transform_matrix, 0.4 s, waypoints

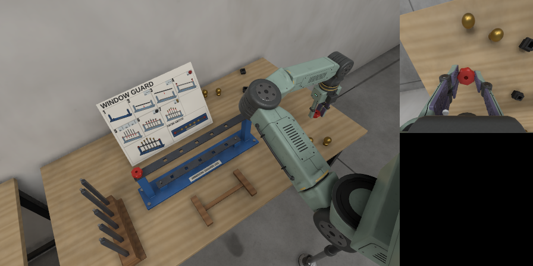R 434 -467 88, 0 -1 -100, 53 85 -1, 33. Base. Camera 350 318 874, 43 -42 -80, -78 -62 -9
matrix: -0.848 0.529 0.004 0.434 0.529 0.848 -0.011 -0.467 -0.009 -0.007 -1.000 0.088; gripper: 0.033
base: 0.000 0.000 0.000

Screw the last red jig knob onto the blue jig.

matrix: -1.000 0.010 -0.003 0.496 0.010 1.000 -0.001 -0.395 0.003 -0.001 -1.000 0.136; gripper: 0.000
base: -0.001 0.000 0.000
